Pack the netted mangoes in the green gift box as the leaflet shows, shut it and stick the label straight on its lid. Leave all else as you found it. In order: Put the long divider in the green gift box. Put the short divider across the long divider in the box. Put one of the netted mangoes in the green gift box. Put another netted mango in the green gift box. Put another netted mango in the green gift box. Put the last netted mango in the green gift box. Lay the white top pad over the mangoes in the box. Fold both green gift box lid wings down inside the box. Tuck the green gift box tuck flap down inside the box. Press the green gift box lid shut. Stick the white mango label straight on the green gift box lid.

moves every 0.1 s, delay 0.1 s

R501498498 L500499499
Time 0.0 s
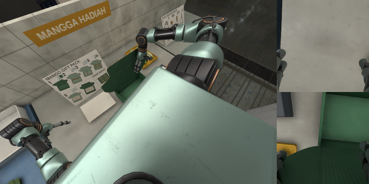C563 R508644381500600500441500419126t500425646i512574647m488574647e578561350 L368671259500600500560500580126t500575645i512426647m488426647e431620212 E447563

E510499
E535496
E569491
E600487
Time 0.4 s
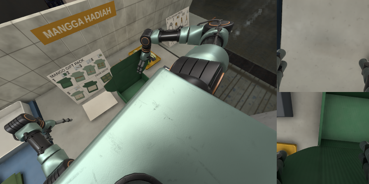C562 R525644379500600500432500427126t500425646i512574647m488574647e591562340 L371671275500600500569500573126t500575645i512426647m488426647e429620220 E453562

E618485
E619485
E600488
E567492
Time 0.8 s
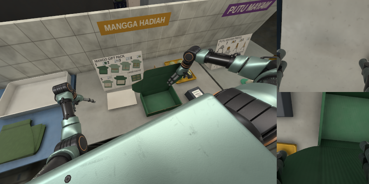C558 R595645347500600500404500471126t500425646i512574647m488574647e632563280 L409672333500600500596500529126t500575645i512426647m488426647e432621257 E483559

hold
hold
hold
hold
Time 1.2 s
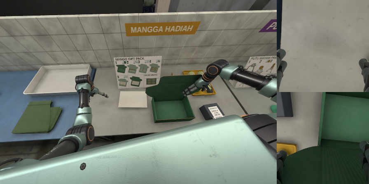C558 R603645339500600500402500479126t500425646i512574647m488574647e635563270 L418672340500600500598500521126t500575645i512426647m488426647e434621263 E488558

hold
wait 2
R500495498e500495500 L499496498e500496500
R500487498e500488500 L499488498e500489500
R500479497e500476502 L499480499e500481501
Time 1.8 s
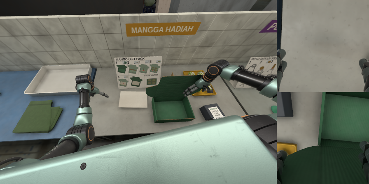C558 R603645339500600500402500479126t500425646i512574647m488574647e635562270 L418672340500600500598500521126t500575645i512426647m488426647e434622262 E488558

R500473497e500462505 L499474499e500478502
R500472497e500459507 L499473499e500477502
R499474497e500470503 L499476499e500477501
R500477497e500481499 L500478499e500477501
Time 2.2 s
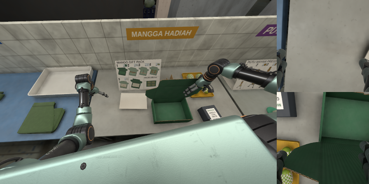C558 R604644339500600500402500478126t500425646i512574647m488574647e636557272 L417671340500600500598500521126t500575645i512426647m488426647e434621263 E488558

R500482497e500501492 L500483498e500478500
R500489497e499508493 L500490498e500486500
hold
R500499498
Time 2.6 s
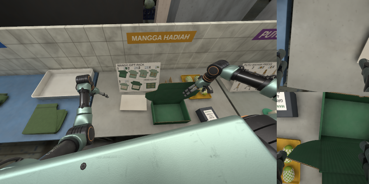C558 R603646339500600500402500479126t500425646i512574647m488574647e635563270 L418673340500600500598500521126t500575645i512426647m488426647e434622263 E488558

hold
hold
Rt500502500i500498500m500498500 L500499486500512502500
Rt500511500i500489500m500489500 L501499472499525503500
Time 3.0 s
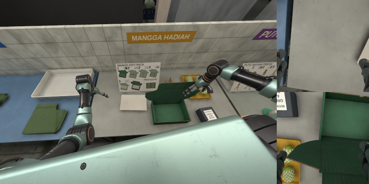C558 R604646339500600500402500479126t500425646i512573647m488573647e636564269 L418672338499600500599501515126t500575645i512426647m488426647e435623260 E488558

Rt500512500i500488500m500488500 L503500461498534505500
Rt500511499i500489499m500489499 L503500457499537506500
Rt500508499i500490499m500490499 L503501454500539506500
Rt500506500i500489500m500489500 L503500455500539506500
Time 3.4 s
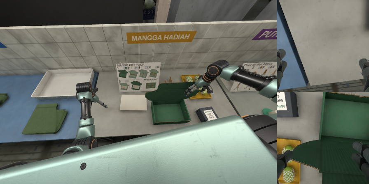C558 R603645339500600500402500479103t500439645i512559647m488559647e635563270 L419673322491600502593509464126t500575645i512426647m488426647e440629244 E488558

Rt500506500i500488500m500488500 L502501454501540506500
Rt500506500i500487500m500487500 L502501455502539506500
Rt500507500i500488500m500488500 L502501454503539505500
Rt500508500i500488500m500488500 L502500454503539505500
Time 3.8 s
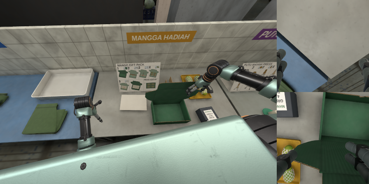C558 R603645339500600500402500479078t500447646i512543647m488543647e635564270 L420673301486598513551519416126t500575645i512426647m488426647e445632220 E488558

Rt500508500i500488500m500488500 L501500454504539504500
Rt500509500i500488500m500488500 L501501455505539504500
Rt500509500i500488500m500488500 L501501459505536503500
Rt500509500i500488500m500488500 L501500465504531501500
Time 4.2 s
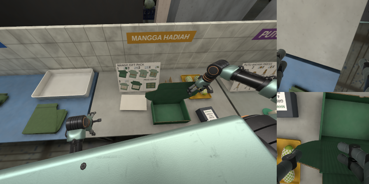C558 R603645339500600500402500479055t500458646i512529647m488529647e635564270 L421673284491596526500526404126t500575645i512426647m488426647e437625193 E488558

Rt500511500i500495500m500495500 L500500479502518500500
Rt500512500i500495500m500495500 L499500493501506500500
Rt500512500i500497500m500497500 L500500500
Rt500505500i500499500m500499500
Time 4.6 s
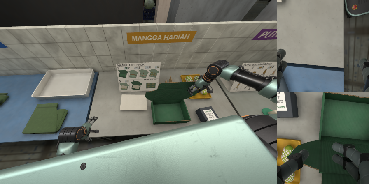C558 R604645339500600500402500479035t500471646i512523647m488523647e635564270 L422673281494596529490528405126t500575645i512426647m488426647e430620185 E488558

Rt500507498i500492498m500492498
Rt500505500i500499500m500499500 B498496502
Rt500509498i500494499m500494499 B493489506
Rt500500501i500502501m500502501 B487480512
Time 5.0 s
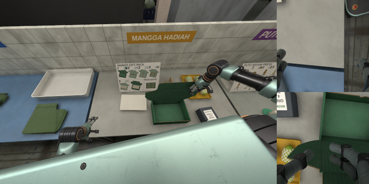C558 R604645339500600500402500479024t500478645i512519646m488519646e636564269 L422674280494596528490528404126t500575645i512426647m488426647e430620185 E488558

Rt500500501 B481471517
B476463521
B472457524
Ri500501500m500501500 B469451528
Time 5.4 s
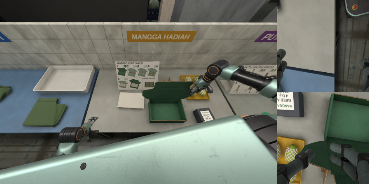C558 R604645339500600500402500479028t500477646i512521647m488521647e633564270 L422673280494596528490528404126t500575645i512426647m488426647e427620186 E488558

B466446532
B464443533
B463440534
B463441534
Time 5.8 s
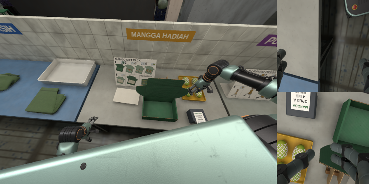C558 R604645339500600500402500479028t500477646i512522647m488522647e633564270 L422673281494596529490528404126t500575645i512426647m488426647e426620187 E488558

B464442534
B464442534
B467446531
B469451528
